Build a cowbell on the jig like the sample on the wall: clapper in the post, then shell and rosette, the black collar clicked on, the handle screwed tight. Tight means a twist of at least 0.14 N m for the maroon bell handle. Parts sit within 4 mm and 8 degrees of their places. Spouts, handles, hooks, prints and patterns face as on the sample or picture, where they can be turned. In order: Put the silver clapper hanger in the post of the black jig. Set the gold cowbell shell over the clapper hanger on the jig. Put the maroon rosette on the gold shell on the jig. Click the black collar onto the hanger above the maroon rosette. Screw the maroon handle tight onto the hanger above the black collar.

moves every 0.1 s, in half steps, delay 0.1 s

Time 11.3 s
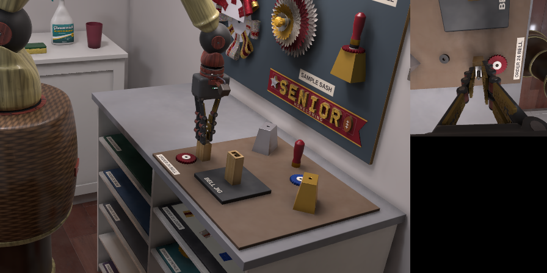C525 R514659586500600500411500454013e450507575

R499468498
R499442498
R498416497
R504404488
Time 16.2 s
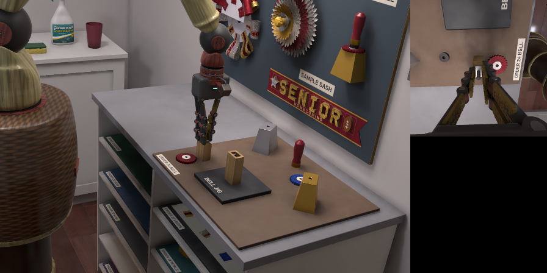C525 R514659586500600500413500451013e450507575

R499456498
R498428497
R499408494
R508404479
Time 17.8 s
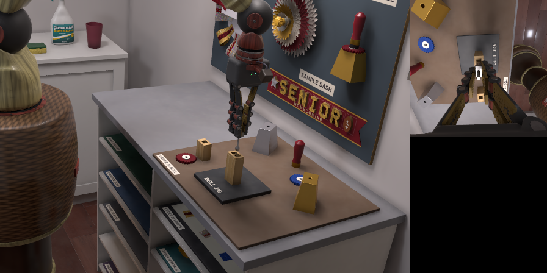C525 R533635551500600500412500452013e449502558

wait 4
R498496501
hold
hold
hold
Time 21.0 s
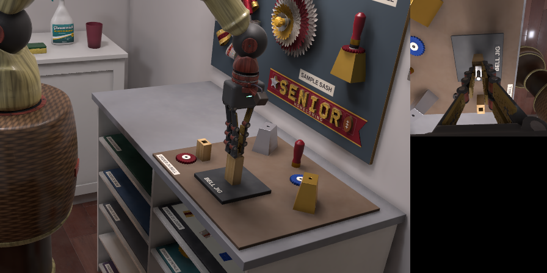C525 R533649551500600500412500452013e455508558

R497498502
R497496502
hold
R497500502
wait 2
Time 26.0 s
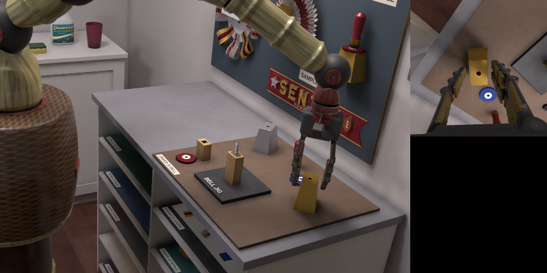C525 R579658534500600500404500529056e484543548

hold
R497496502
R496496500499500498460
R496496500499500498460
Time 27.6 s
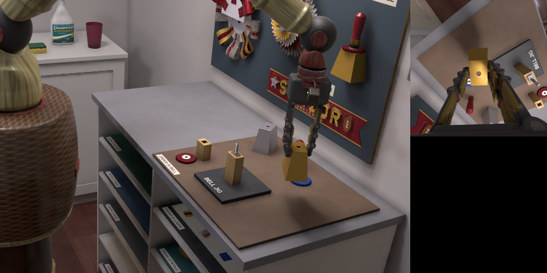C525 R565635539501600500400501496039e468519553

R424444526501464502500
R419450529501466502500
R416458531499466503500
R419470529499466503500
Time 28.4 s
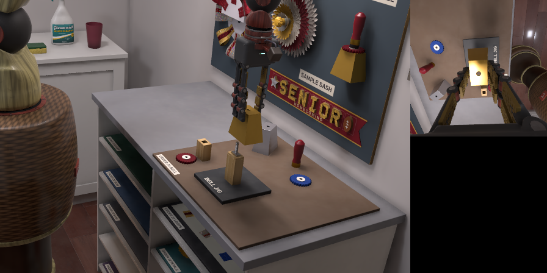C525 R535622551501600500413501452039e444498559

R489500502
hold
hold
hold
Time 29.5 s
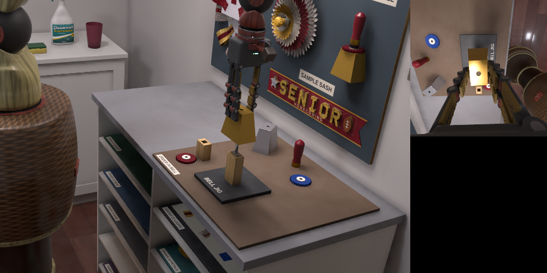C525 R533623551500600500414500449039e443498559

R497530499
R497552499
R499564498
R497566499
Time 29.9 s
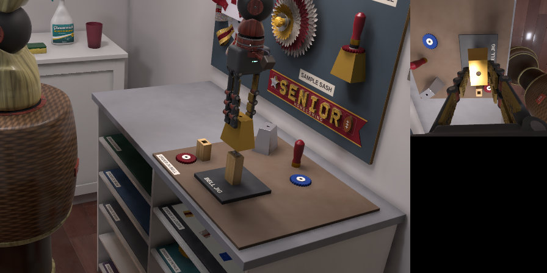C525 R533631551499600500414500449039e448502558

R497554499
R496538500
R497522499
R497514499
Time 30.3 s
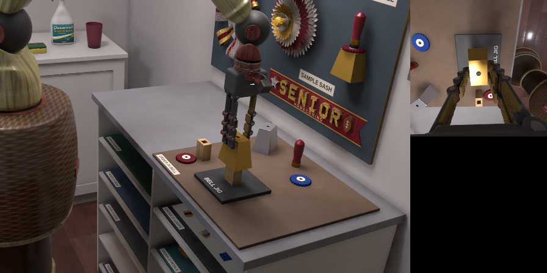C525 R533643551500600500414500449039e452506558

R497510499
R497508499
R497508499
R497512499
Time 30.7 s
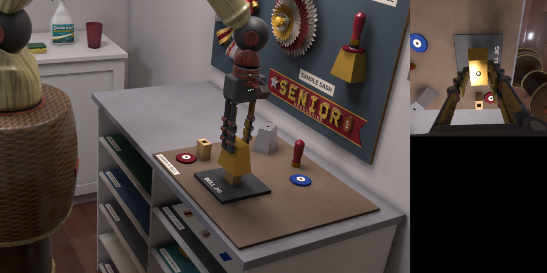C525 R533646551500600500414500449039e454507558

R497516499
R498518501
R500518500
R499512498
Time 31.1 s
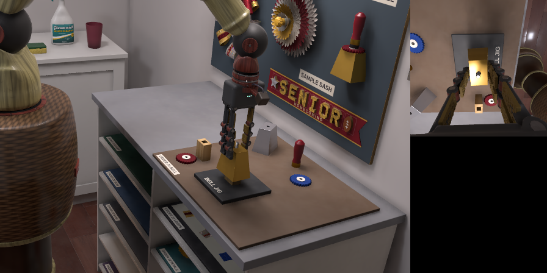C525 R533650551500600500414500449039e456510558

R497506499
R497500499
hold
hold
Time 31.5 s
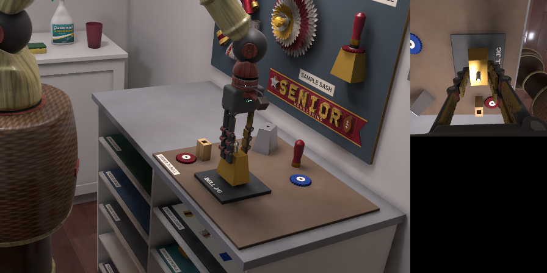C525 R533652551500600500414500449039e457510557

R498496501500502500534
hold
hold
R499496498
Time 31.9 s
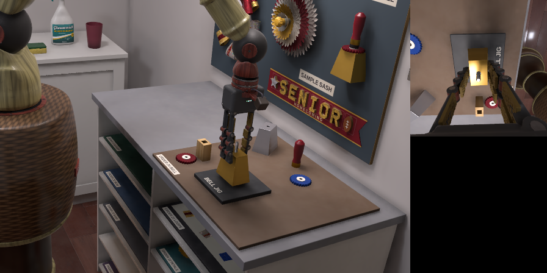C525 R533652551500600500414500450042e457510557

hold
hold
hold
hold
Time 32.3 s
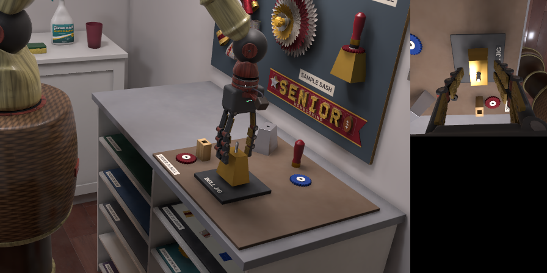C525 R533652551500600500414500450073e457510557

R497494499
R496480500500498500500
R493462504500494500500
R478442518500484500500
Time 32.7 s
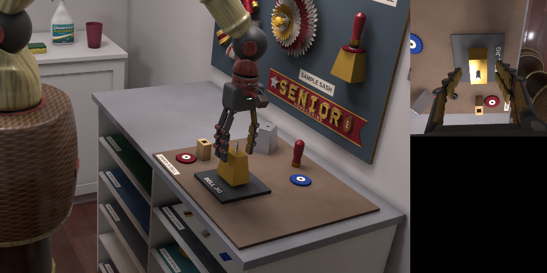C525 R532648551500600500415500448073e455508558

R461432536500476500500
R450426548500470500500
R442430555500466500500
R438440560500464500500
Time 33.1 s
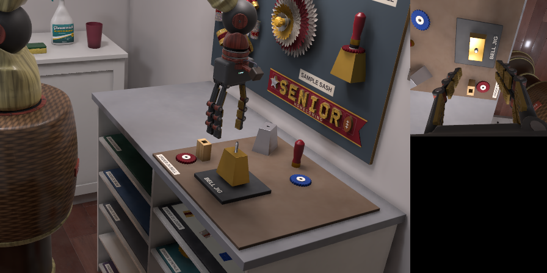C525 R523634561501600500428500431073e441498563

R433454563501464502500
R433482563501466502500
R437512561501468502500
R445548551501468502500
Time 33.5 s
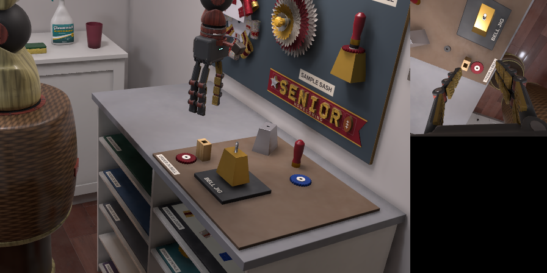C525 R509630575501600500448500415073e429492568

R458574538501466502500
R470594524501466502500
R481596514501466502500
R489586505502470499500
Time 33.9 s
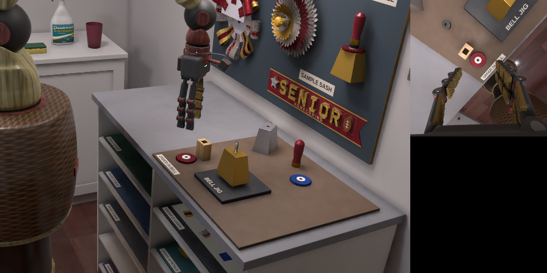C525 R502649582500600499471499404073e437498572

R494572501502476499500
R493552500502482499500
R496532498502488499500
R498514497
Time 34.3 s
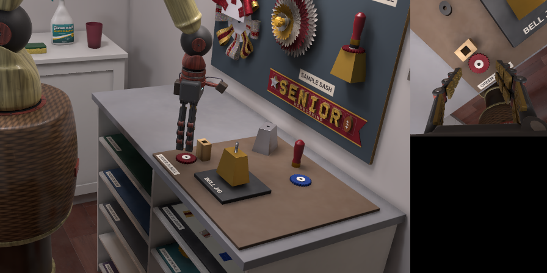C525 R502662582500600500485500401073e445505573

R499502498
R499496498499500498500
hold
R497496499500500500500
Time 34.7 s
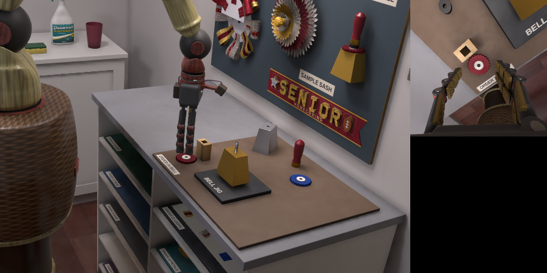C525 R502662582500600500486500401073e445505573

R499500498
R499510498
R499522498
R499530498
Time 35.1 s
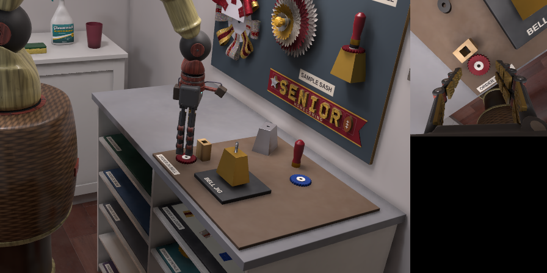C525 R502665582500600500486500401073e447507573

R498532497
R496524498
R499514498
hold
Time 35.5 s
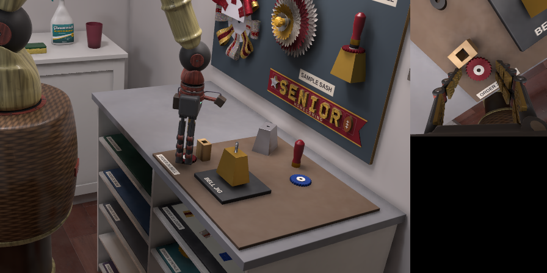C525 R502671582500600500486500401073e451511574

R496500498
hold
hold
hold
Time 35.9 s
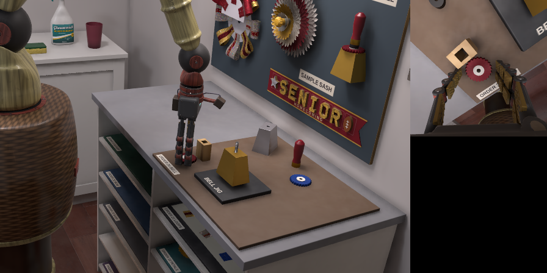C525 R502672582500600500486500401073e451511574

hold
R501496497
hold
R501498497
R499498498
hold
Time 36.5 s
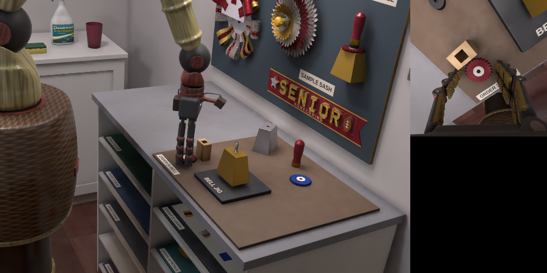C525 R502672582500600500486500401073e451511574

hold
R499496498500500500460
R499496498500500500460
R499498498500500500460
hold
R497496499500500500460
R497496499500500500460
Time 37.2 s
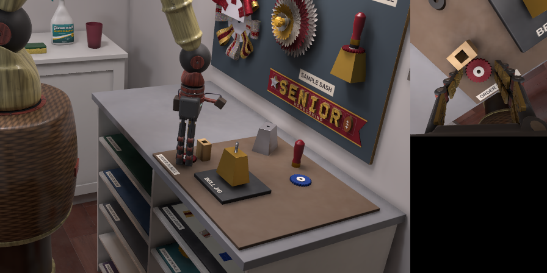C525 R502672582500600500486500401061e451511574

R498496497500500500460
R498498497500500500490
R499498498502500499490
R499496498502500499490
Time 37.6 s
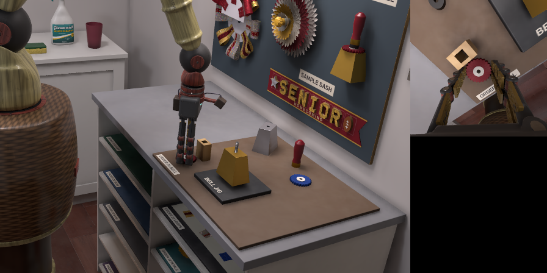C525 R502672582500600500486500401055e451511574

R499486498500502500500
R499468498500506500500
R499440498500512500500
R500412496500520500500
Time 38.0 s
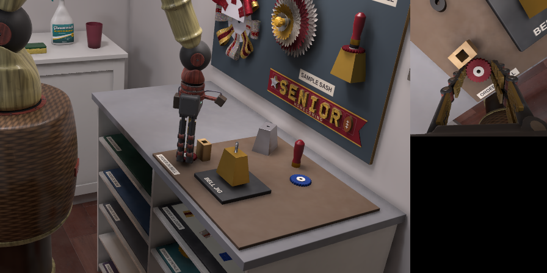C525 R502667582500600500483500402055e447507573

R502394492501526502500
R505388490501530502500
R510388486499530503500
R517388482499530503500
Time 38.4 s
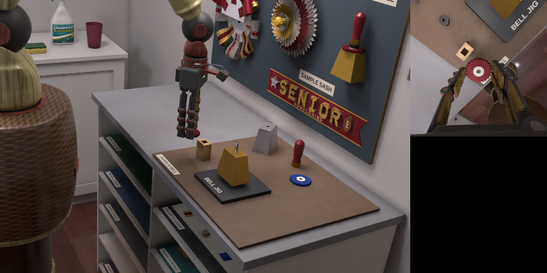C525 R503645580500600500463501407055e433495570

R523390476500530500500
R529394470500530500500
R538404460500530500500
R552418447500530500500
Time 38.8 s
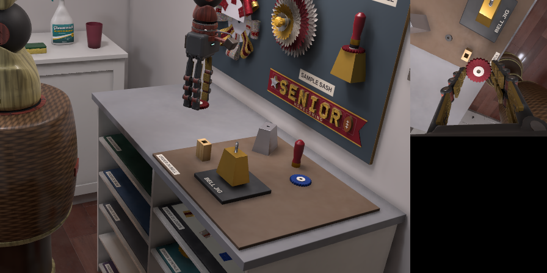C525 R509622575501600500444501417055e425489567

R561450436499530503500
R569490429498528501500
R567532430500528500500
R558562438499530498500
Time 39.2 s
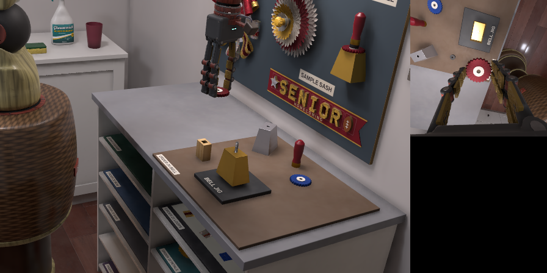C525 R522615562499600500427500431055e435493562

R544576449499528498500
R531578462498526497500
R520566476498520497500
R512546485499514498500
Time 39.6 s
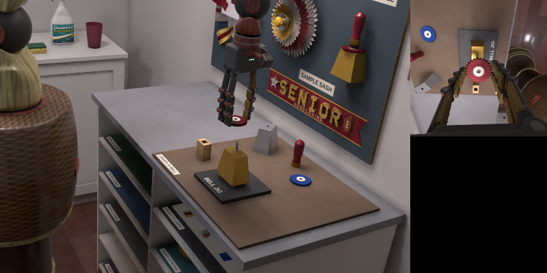C525 R532631552499600501415500447055e447501558

R505526492499508498500
R501510497
hold
R497496499500500500500
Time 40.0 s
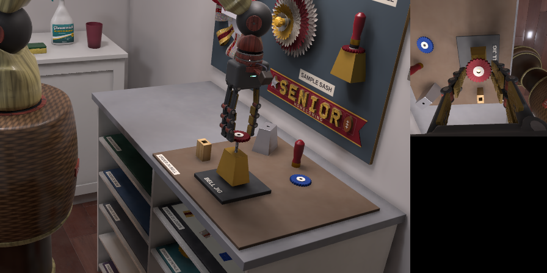C525 R533636550500600500412500452055e449503558

hold
R498502501
R498510501
R497514499
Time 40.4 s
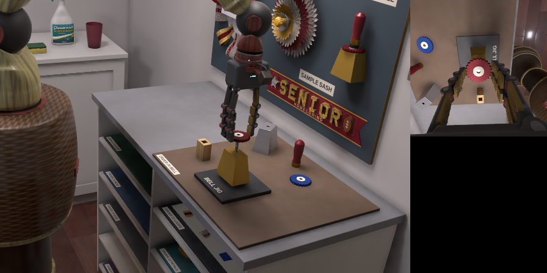C525 R533637551500600500412500452055e450504558

R497512499
R497510499
R497508499
R497510499
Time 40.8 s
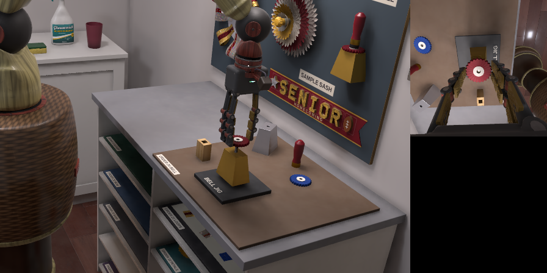C525 R533640551500600500412500452055e451505558

R497514499
R497520499
R498522501
R498518501
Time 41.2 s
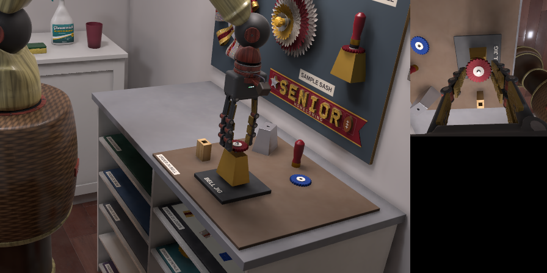C525 R533645551500600500412500452055e453507558

R497510499
hold
hold
R499498498500500500512
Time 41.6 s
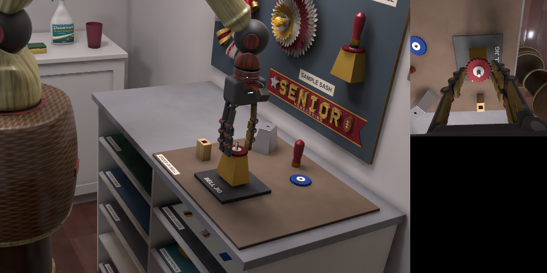C525 R533647551500600500412500452055e454508558

hold
hold
hold
hold
hold
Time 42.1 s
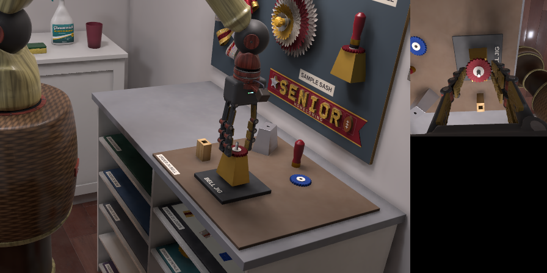C525 R533647551500600500412500452059e454508558

hold
hold
R498488501
R498470501
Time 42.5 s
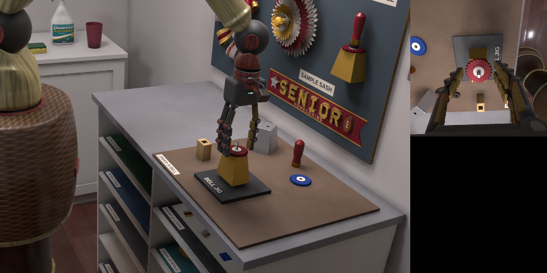C525 R533647551500600500412500452067e454508558

R498454515
R499446540
R502460567
R504486589
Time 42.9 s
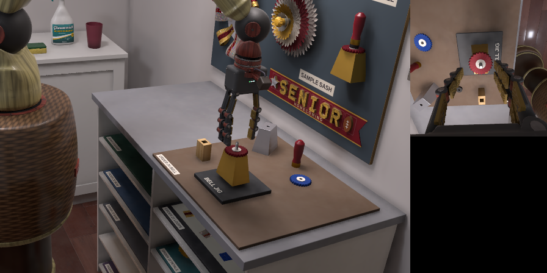C525 R533638556500600500412500452067e450504562

R507518597
R505538596
R505554587
R503566576
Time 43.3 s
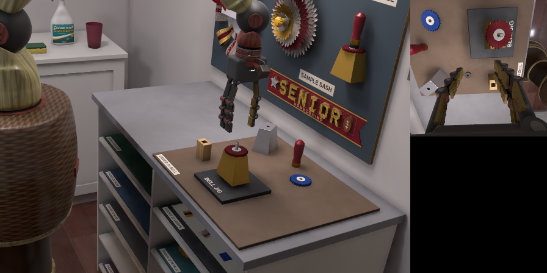C525 R535643577500600499412499452067e455508571

R501570563
R500566549
R500554533
R498538520
